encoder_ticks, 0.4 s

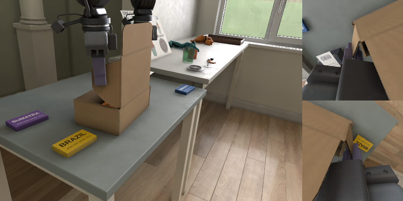R joints -40 23 -44 112 31 -61 -22, 77 -122 169, 5 4 -100, 65 -76 1, 7. L joints -41 30 -50 113 33 -57 0, 40 142 167, 7 -2 -100, -43 -90 -1, 7. Torso joints 687. Base. Camera 453 -542 357, -43 81 -39, 87 50 8
1591,2307,1549,3323,2397,1353,1794,7,1581,2392,1482,3330,2423,1397,2048,7,687,0,0,2048

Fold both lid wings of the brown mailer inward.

1520,2228,1551,3277,2502,1522,1945,0,1532,2288,1471,3265,2582,1534,2158,0,686,0,0,2048
